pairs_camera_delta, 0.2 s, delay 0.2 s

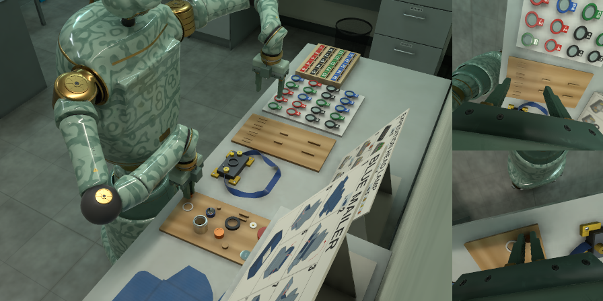R -112 126 1368, 2 73 68, 50 -60 63, 12. L 145 -202 1535, 1 73 68, 86 33 -38, 68. Base. Camera 1049, -2 -73 -68

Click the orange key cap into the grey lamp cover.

R: position x=+45 y=-59 z=+18 rotation rx=-0.2 ry=-3.7 rz=-3.6 grip=-5 | base forward=+0 left=+0 turn_left=+0.0
